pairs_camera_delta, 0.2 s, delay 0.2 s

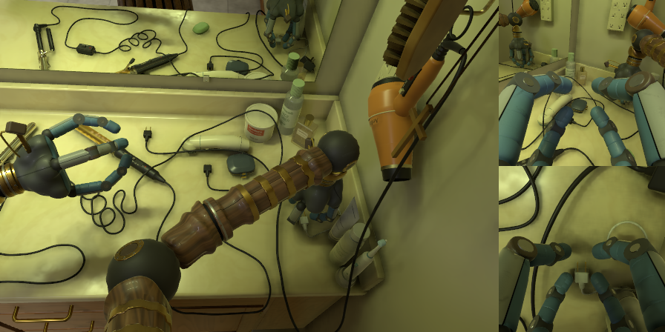R 144 109 935, -10 49 87, 78 58 -24, 46, tips 0 -33 179, 33 0 179, 0 33 179, -33 0 179. L -266 -42 713, 86 -35 37, 40 3 -91, 44, tips 0 32 179, 32 0 178, 0 -32 178, -32 0 178. Base. Camera 852, 10 -56 -82

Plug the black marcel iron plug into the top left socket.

R: position x=-50 y=-41 z=-24 rotation rx=+5.6 ry=-3.2 rz=+0.9 grip=+1 thumb thumb_x=+0 thumb_y=+0 thumb_z=+0 index index_x=+0 index_y=+0 index_z=+0 middle middle_x=+0 middle_y=+1 middle_z=+0 ring ring_x=-1 ring_y=+0 ring_z=+0 | L: position x=+0 y=+0 z=+0 rotation rx=+0.0 ry=-0.1 rz=+0.0 grip=+1 thumb thumb_x=+0 thumb_y=+0 thumb_z=-1 index index_x=+0 index_y=+0 index_z=+0 middle middle_x=+0 middle_y=+0 middle_z=+0 ring ring_x=+0 ring_y=+0 ring_z=+0 | base forward=+0 left=+0 turn_left=+0.0
